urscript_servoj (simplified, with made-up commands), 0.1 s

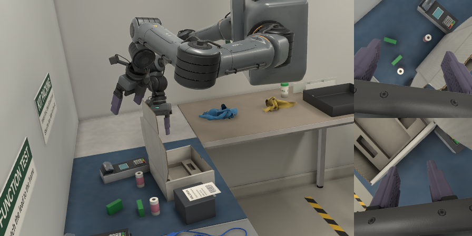R joints 69 47 -87 109 -68 -9 -108, 423 -145 155, 1 29 -96, 97 -24 -6, 43. L joints 96 51 -81 119 -74 -5 -61, 506 144 391, 39 -32 -86, -64 -76 0, 94. Torso joints 496. Base. Camera 311 1341 797, 3 -93 -37, -100 1 -10
right: servoj([1.2049, 0.8140, -1.5170, 1.9081, -1.1844, -0.1639, -1.8839])
right: rq_move(138)
left: servoj([1.6703, 0.8857, -1.4150, 2.0815, -1.2831, -0.0886, -1.0674])
left: rq_move(0)
set_torso([0.496])
set_base([0.000, 0.000, 0.0000])

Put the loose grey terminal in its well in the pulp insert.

right: servoj([1.2369, 0.8206, -1.4910, 1.8085, -1.2251, -0.1271, -1.8113])
right: rq_move(29)
